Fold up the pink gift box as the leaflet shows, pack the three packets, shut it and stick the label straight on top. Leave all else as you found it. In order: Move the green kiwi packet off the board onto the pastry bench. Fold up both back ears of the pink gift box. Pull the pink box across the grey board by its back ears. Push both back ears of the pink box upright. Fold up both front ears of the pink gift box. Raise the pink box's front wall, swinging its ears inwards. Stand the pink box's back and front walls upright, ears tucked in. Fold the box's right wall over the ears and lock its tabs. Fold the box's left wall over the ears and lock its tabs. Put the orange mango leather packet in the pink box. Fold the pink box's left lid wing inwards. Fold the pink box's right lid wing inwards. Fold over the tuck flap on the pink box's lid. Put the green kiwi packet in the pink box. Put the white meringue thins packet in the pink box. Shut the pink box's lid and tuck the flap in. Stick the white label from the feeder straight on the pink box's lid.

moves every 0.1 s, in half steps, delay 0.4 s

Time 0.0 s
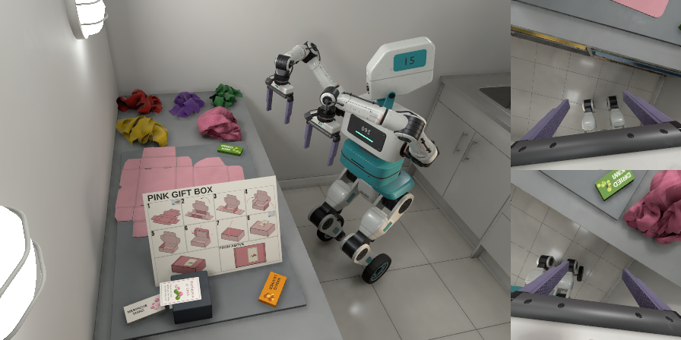C539 R539731636500600500442500581128e574676701 L576727555500600500442500581128e645672528

hold
R500496500 L500496500
R500486500e500486500 L500486500e500486500
R500474500e500472500 L500474500e500472500
R500462500e500462500 L500462500e500462500
R500454500e501458499 L500454500e499458501
R500450500e501456499 L500450500e500458503
R500456500e501458499 L500456500e499460501
R500460500e500460500 L500460500e500460500
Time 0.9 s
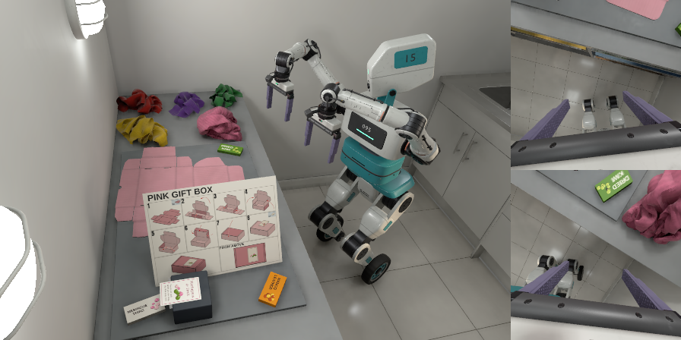C539 R539726636500600500442500581128e574673701 L576723555500600500442500581128e645669528

R500460500e500460500 L500462500e500460500
R500460500e500460500 L500460500e500460500
R500460500e500460500 L500460500e500460500
R500462500e500460500 L500460500e500460500
R500462500e499462501 L500462500e500460500
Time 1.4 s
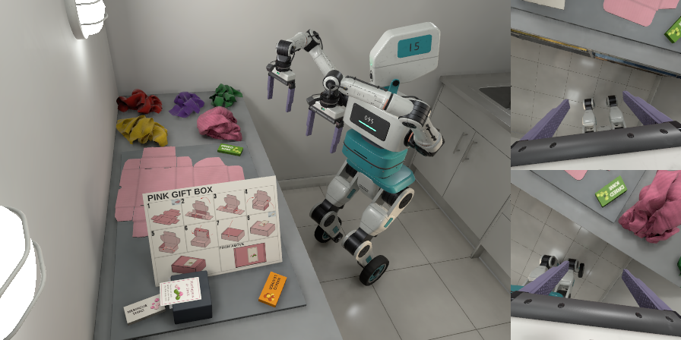C539 R539714636500600500442500581128e575661701 L576710555500600500442500581128e645658528

R500462500e499460501 L500462500e500460500
R500460500e500460500 L500460500e500460500
R500460500e500460500 L500462500e500460500
R500462500e500460500 L500464500e500460497
R500470500e497462503 L500470500e500462494
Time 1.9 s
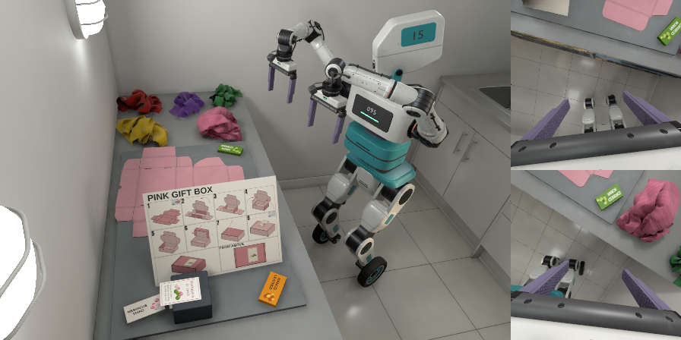C539 R539703636500600500442500581128e574650701 L576699555500600500442500581128e645647528

R500484500e497476503 L500482500e500474497
R500496500
hold
hold
hold
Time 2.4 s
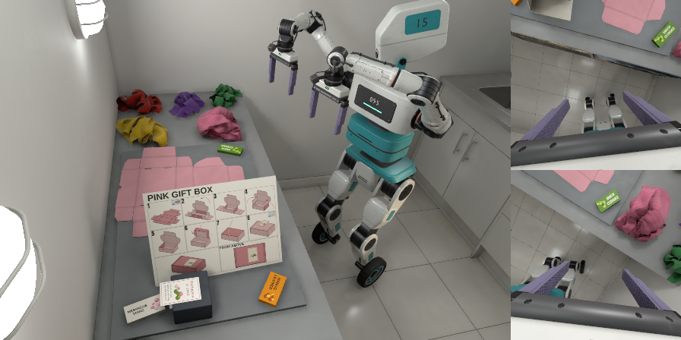C539 R539694636500600499442500581128e574639701 L576690555500600500442500581128e645636528

hold
B500500498
B500500491
B500500479
B500500466
R500500503 L499500504 B500500455
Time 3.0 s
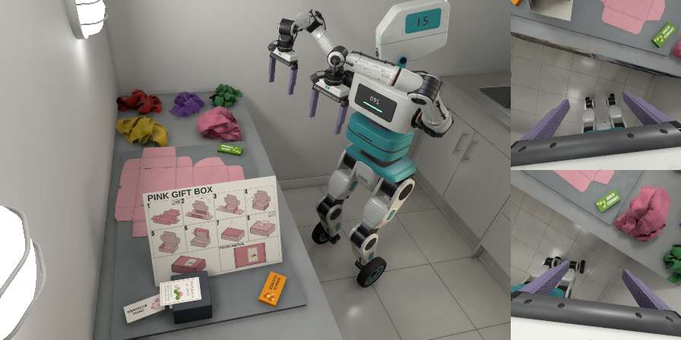C539 R539693636500600500442500581128e574638701 L576689555500600500442500581128e645635528

B500500446
R500500503 B500500437
B500500431
B500500427
B500500425
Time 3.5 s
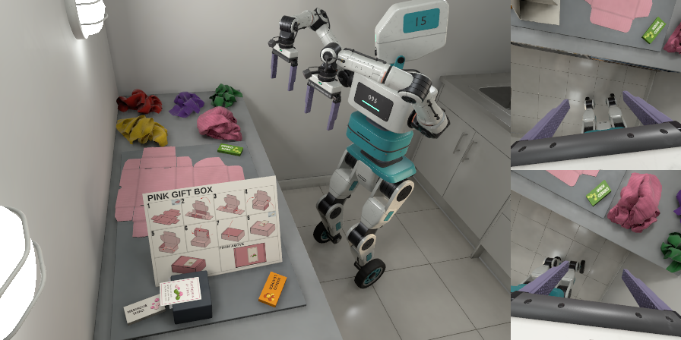C539 R541693648500600500450500587128e583638710 L570689564500600500450500586128e637635530

L500498500 B500500424
B500500426
B500500431
L500500500 B500500438
B500500445
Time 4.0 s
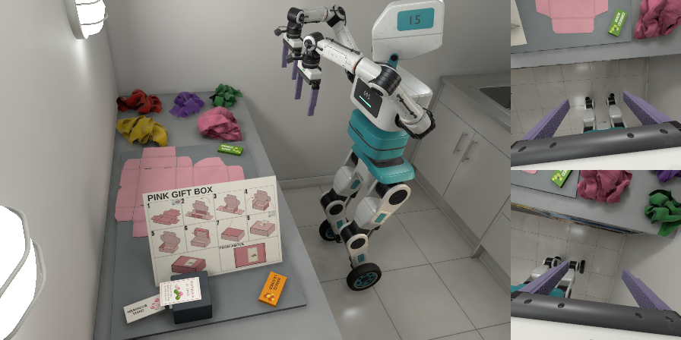C539 R553693680500600499475501597128e609638728 L559689591500600500474500597128e614635541

B500500455
B500500466
L500500497 B500500477
B500500489
R497500497 B505500498
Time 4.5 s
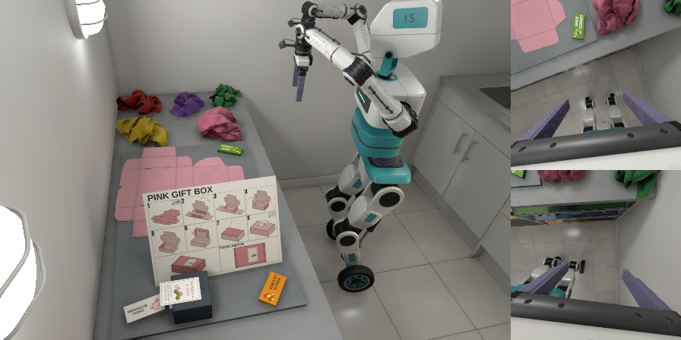C539 R571693706500600499500501600128e638638739 L555689619500600500499500600128e596635557

L499500499 B516500501
R496500499 B529500501
B540500500
B550500500
B557500500
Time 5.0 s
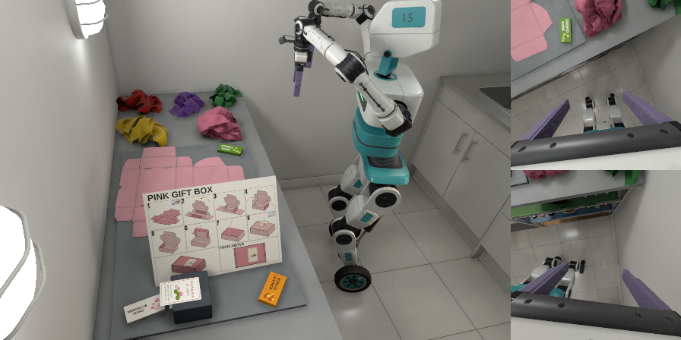C539 R578693713499600500507500600128e646638741 L555689627500600500507500600128e590635562

B561500500
B563500499
B561500499
B556500500
B549500500
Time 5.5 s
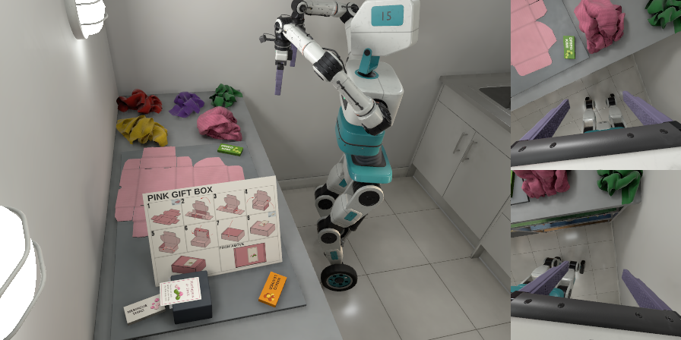C539 R554693714499600500507500600128e623638742 L532689628500600500507500600128e568635563

B540500500
B529500500
B517500500
B505500503
B499500513
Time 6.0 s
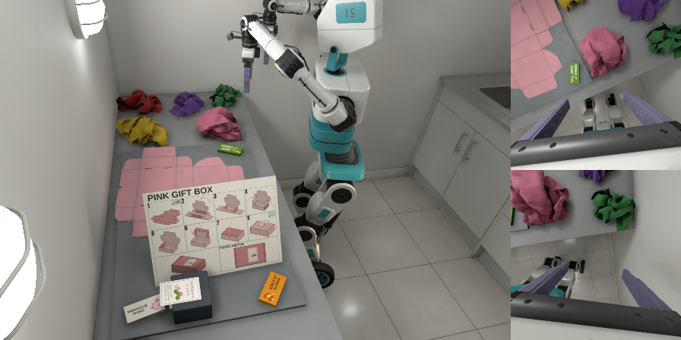C539 R522693716500600500507500600128e591638744 L499689630500600500507500600128e535635566

B499500530
L499500496 B500500546
R494502497 B501500557
L500500497 B501500564
B500500565
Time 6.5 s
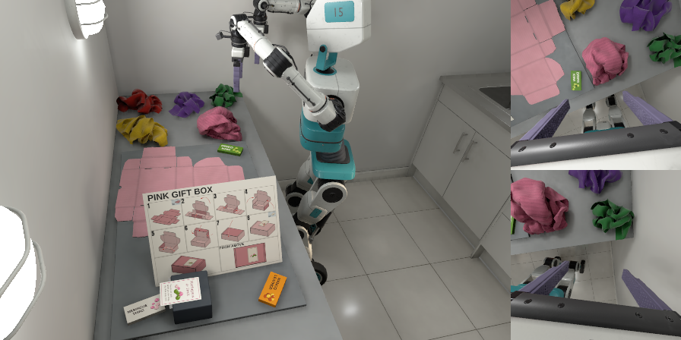C539 R513693716500600500506500600128e581638744 L491689629500600500505500600128e528635565

B500500561
B500500551
R500500500 B500500538
R501500501 B500500522
L500500503
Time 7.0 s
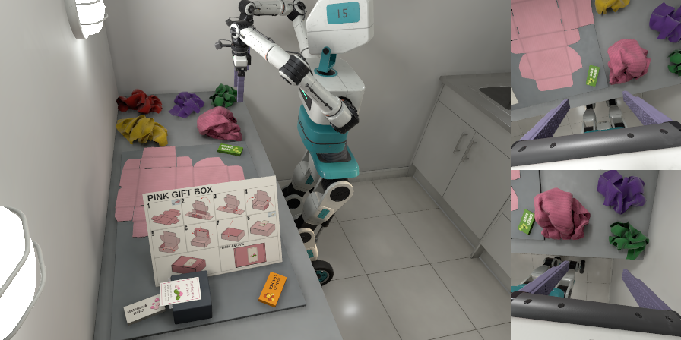C539 R495693694500600500484500599128e556638737 L493689605500600500484500599128e543635550

R501500504
L500500503
R500500500
hold
hold
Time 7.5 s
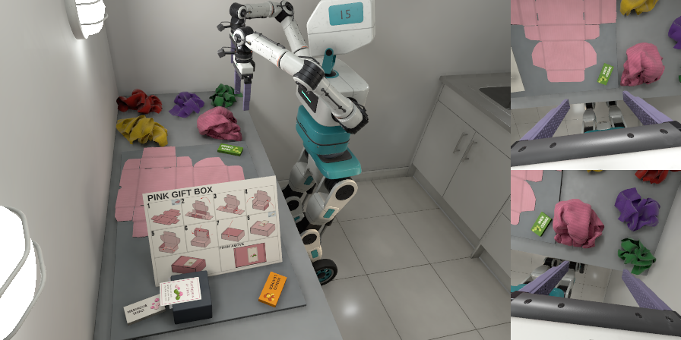C539 R487693681500600500472500596128e542638731 L496689592500600500472500596128e552635544

hold
L490508482500500503460
L482520459499502504460
L471532436499502507460
L463538419498502510500
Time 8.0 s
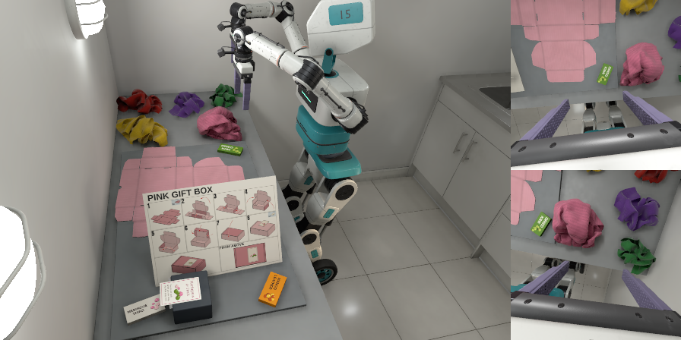C539 R487693681500600500473500596128e543638731 L496689592500600500472500596128e552635544

L460540413497504511460e510518448
L460540413497504511460e512518452
L460540413497504511460e510522453
L458542412497504511460
L460542413497502511472
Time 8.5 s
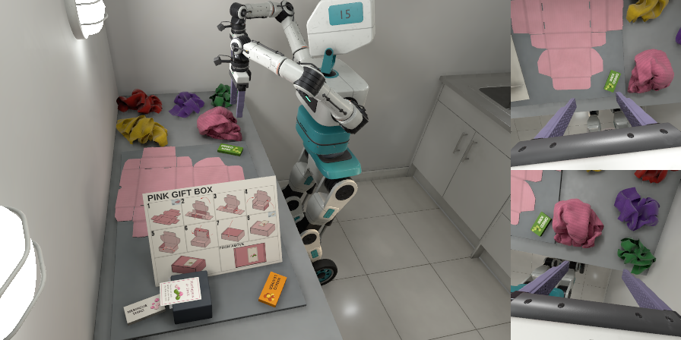C539 R487693681500600500472500596128e543638731 L490695580495600499473500596088e553638535

L460542413497502511500
L458540415497504511500
L460540413496504513500e509524469
L460540413496502513500
L460538413497502511500
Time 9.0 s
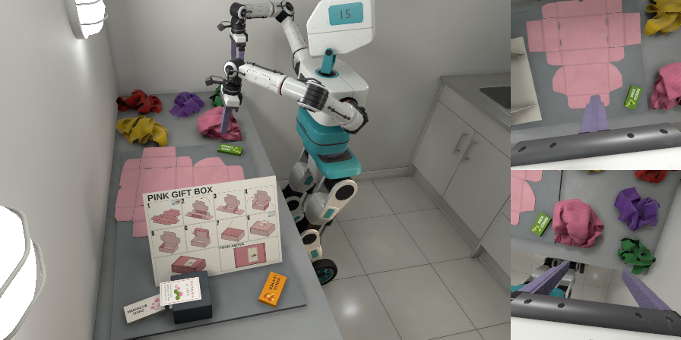C539 R487693681500600499472500596128e543638731 L479707556485599497477499597000e555645522

L460540413497504511500
L458540412497504511500
L458540412497502511500
L458540415497502511500e494534489
L460544416496504513500e493534490
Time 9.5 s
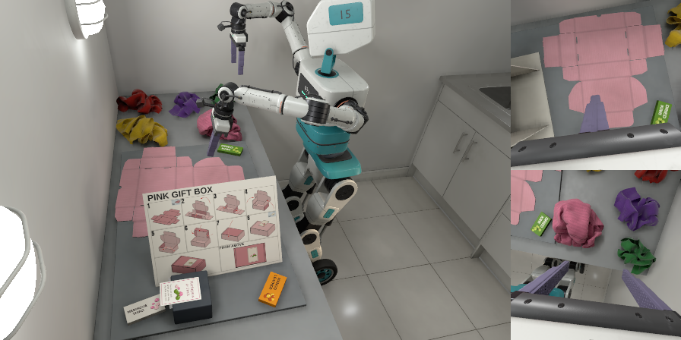C539 R488693681500600499472500596128e543638731 L467718532474597495480499598000e557654513

L463550419497504511500e490542493
L468560425
L472566435
L478558452499500501500
L486544466
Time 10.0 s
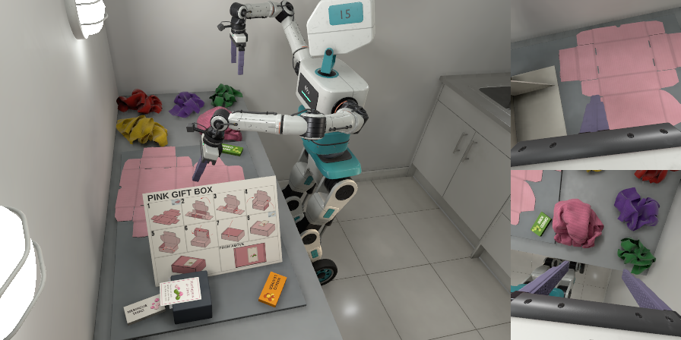C539 R487693681500600500472500596128e543638731 L456730508464593494484500599000e555664509

L492522483
hold
hold
hold
hold
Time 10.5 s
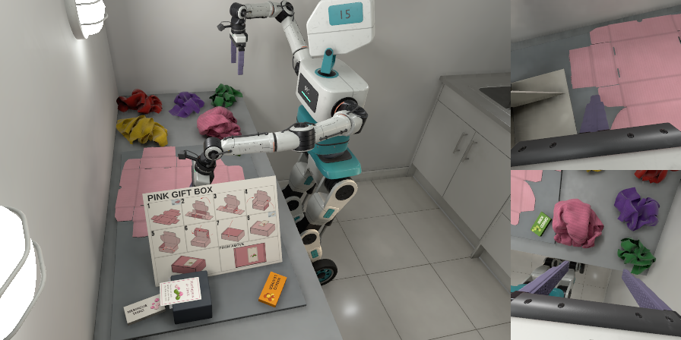C539 R487693681500600500472500596128e543638731 L449745492462592494485500599000e549678511

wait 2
R500502497497502500500
R501504493494506500500
R502508487489510500500
R500510483483516497500
R500510477479520496500e507514516
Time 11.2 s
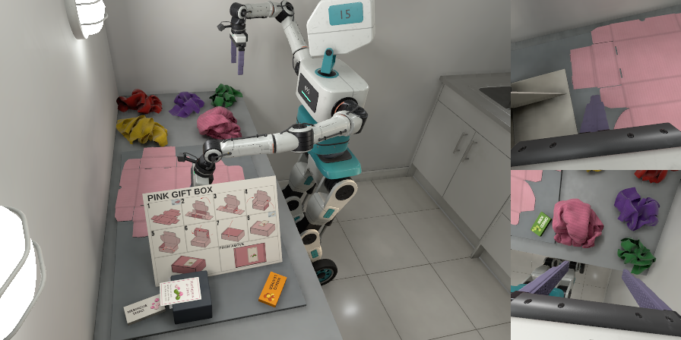C539 R487693681500600500472500596128e543638731 L449746492462592494485500599000e548678512

R500510472475524497500e513514518
R502510465470528495500e513522524 L501500499
R502508456463534491500e510530527
R499504450459538487500e511534528
R498500446456540484500e510540530
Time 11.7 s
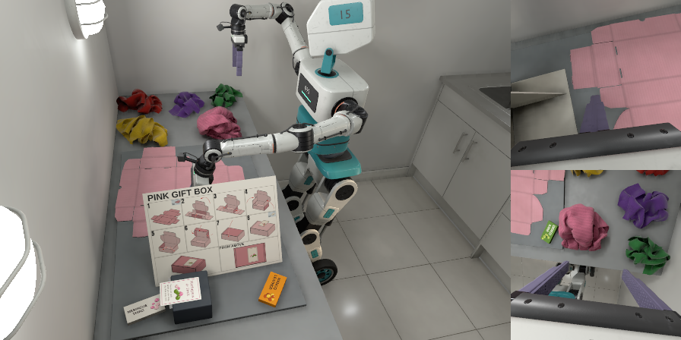C539 R488695677501599487484513598128e543641734 L449746492462592494485500599000e548678512

R498492441452544477500e510544530
R495482438447548471500e510550530
R491472436444550466500e508556531
R488462436441550457500e505560528
R485454439437550447500e503566525
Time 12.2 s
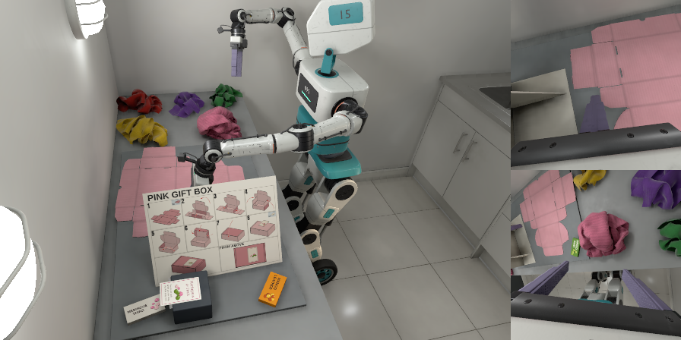C539 R488697665500589454519545587128e547649741 L449746491462592494485500599000e548678512

R479444445434548439500e501574524
R472438452431546430500e500576520
R466438460429542422500e493582513
R461440469426536413500e489586508
R455446474426528405500e484586501
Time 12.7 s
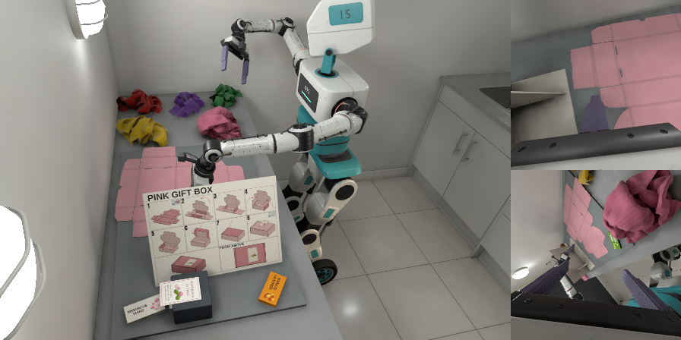C539 R485688648495552415571562533128e548664749 L449746491462592494485500599000e548678512

R451456478426520396500
R448472481425512389500
R449482483423502382500
R452486483425488378500
R456492481425478378500
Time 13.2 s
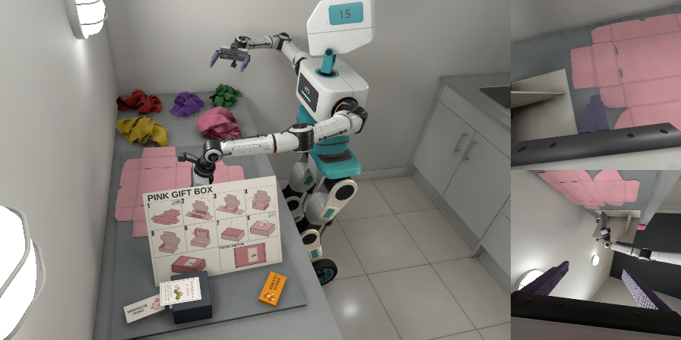C539 R475672638478497402597491478128e546686752 L449746491462592494485500599000e548678512

R462502473429470379500
R471514459432462379500
R479522442435456379500
R494530428442452381500
R506526421449450385500
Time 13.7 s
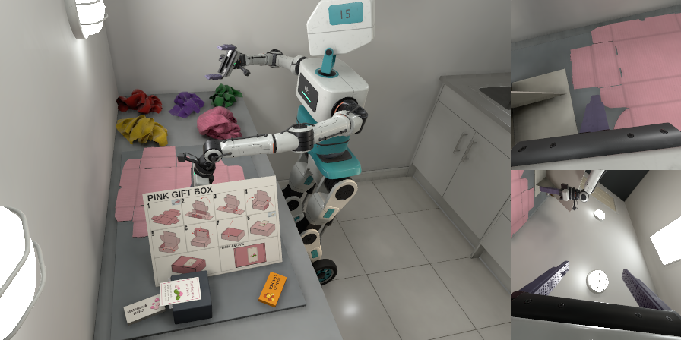C539 R462667632458467416527406523128e538707745 L449746491462592494485500599000e548678512

R512516427450450392500e459520453
R509508432454452396500e462518453
R506518421467454395500e455506449
R512548398492458398500e445490442
R518576393519464414500e443478439
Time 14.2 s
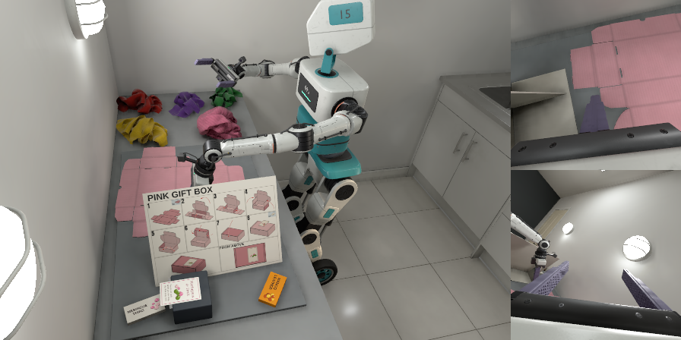C539 R458673615455469416422467554128e526717733 L449746491462592494485500599000e548678512

R528588403533470428500e447468440
R538590418542478437500e451460442
R544588437546484441500e454452442
R546582455550490445500e458448443
R546576472553494451500e462442442
